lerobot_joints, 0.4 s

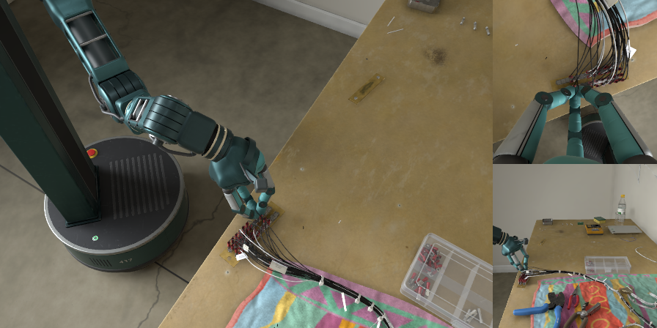R joints 68 55 74 38 -81 128, 397 -571 38, 24 -33 -91, -94 14 -30, 0, tips 0 -7 154, 6 3 154, -5 3 153. Torso joints 518. Camera 290 -931 731, 14 55 -82, 97 -24 0
{"j1.pos": 67.9, "j2.pos": 55.2, "j3.pos": 74.2, "j4.pos": 37.5, "j5.pos": -81.2, "j6.pos": 127.8, "grip.pos": 0, "thumb_x.pos": 0.0, "thumb_y.pos": -7.3, "thumb_z.pos": 153.9, "index_x.pos": 5.5, "index_y.pos": 3.2, "index_z.pos": 154.2, "middle_x.pos": -5.4, "middle_y.pos": 3.1, "middle_z.pos": 152.8, "t1.pos": 518.0}

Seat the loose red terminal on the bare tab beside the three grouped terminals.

{"j1.pos": 68.0, "j2.pos": 54.9, "j3.pos": 71.9, "j4.pos": 37.3, "j5.pos": -80.3, "j6.pos": 126.8, "grip.pos": 0, "thumb_x.pos": 0.0, "thumb_y.pos": 1.6, "thumb_z.pos": 150.1, "index_x.pos": -5.6, "index_y.pos": -2.9, "index_z.pos": 148.0, "middle_x.pos": 2.5, "middle_y.pos": -1.8, "middle_z.pos": 148.4, "t1.pos": 517.4}
